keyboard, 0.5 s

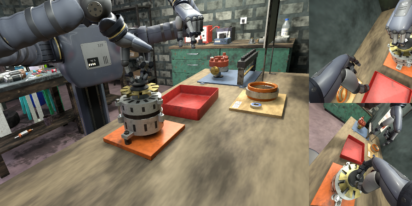R -63 140 573, -1 100 -1, 76 1 66, 27, tips 15 26 124, 24 67 125, 6 68 125, -10 40 66, -21 40 59. L 107 71 708, 0 100 0, -40 0 92, 45, tips 15 -6 125, 15 -87 125, 6 -44 74, -10 -40 66, -21 -39 60. Camera 345, -3 37 93, 100 9 0

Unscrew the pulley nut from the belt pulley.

R> d1 e48
